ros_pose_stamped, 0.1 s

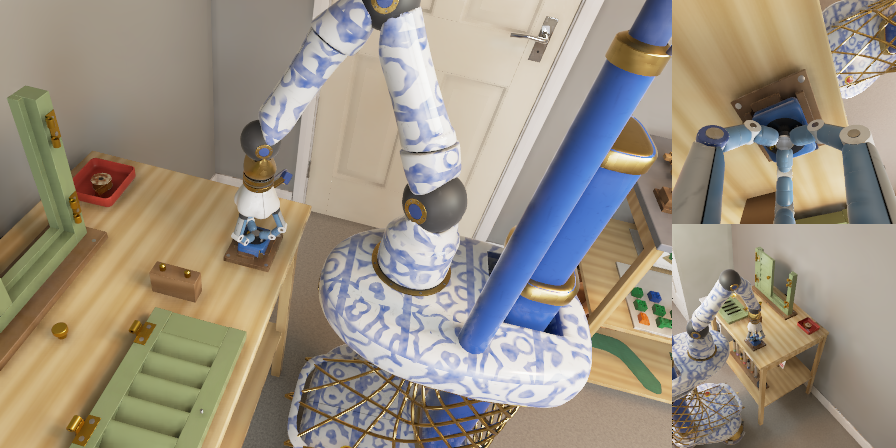R 390 -42 41, 2 -1 -100, -57 82 -2, 15, tips 0 -16 132, 14 8 132, -12 8 132. Base. Camera 192 709 823, 3 -73 -68, -97 -17 14
pose: {position: {x: 0.3905, y: -0.0416, z: 0.0409}, orientation: {x: -0.296, y: 0.955, z: -0.008, w: 0.006}}
gripper: {position: 0.0145}
thumb: {thumb_x: 0.0000, thumb_y: -0.0156, thumb_z: 0.1317}
index: {index_x: 0.0143, index_y: 0.0078, index_z: 0.1316}
middle: {middle_x: -0.0117, middle_y: 0.0075, middle_z: 0.1318}
base: {forward: 0.0000, left: 0.0000, turn_left: 0.000}

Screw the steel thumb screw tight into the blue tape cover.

pose: {position: {x: 0.3903, y: -0.0415, z: 0.0417}, orientation: {x: -0.052, y: 0.999, z: -0.009, w: 0.004}}
gripper: {position: 0.0002}
thumb: {thumb_x: 0.0000, thumb_y: -0.0073, thumb_z: 0.1266}
index: {index_x: 0.0025, index_y: 0.0014, index_z: 0.1235}
middle: {middle_x: -0.0002, middle_y: 0.0003, middle_z: 0.1230}
base: {forward: 0.0001, left: -0.0002, turn_left: 0.000}
